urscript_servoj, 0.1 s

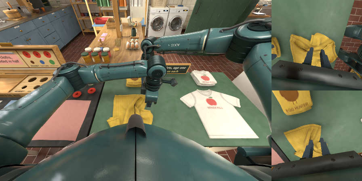R joints 101 16 -112 79 -71 76 57, 498 -59 167, -9 1 -100, 0 -100 -1, 24. L joints 76 4 -82 99 77 -99 -5, 355 -67 163, 0 0 -100, -99 14 0, 24. Torso joints 447. Base. Head 0 50. Camera 106 0 551, 64 0 -77, 0 -100 0
servoj([1.7611, 0.2822, -1.9556, 1.3746, -1.2344, 1.3288, 0.9990]) # right
rq_move(200) # right
servoj([1.3212, 0.0664, -1.4288, 1.7256, 1.3435, -1.7300, -0.0921]) # left
rq_move(200) # left
set_torso([0.447])
set_base([0.000, 0.000, 0.0000])
set_head([-0.0009, 0.8719])

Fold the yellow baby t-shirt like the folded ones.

servoj([1.7680, 0.2833, -1.9504, 1.3751, -1.2301, 1.3378, 0.9987]) # right
servoj([1.3277, 0.0653, -1.4205, 1.7268, 1.3515, -1.7381, -0.0901]) # left
set_torso([0.423])
set_base([0.000, 0.000, -0.0002])
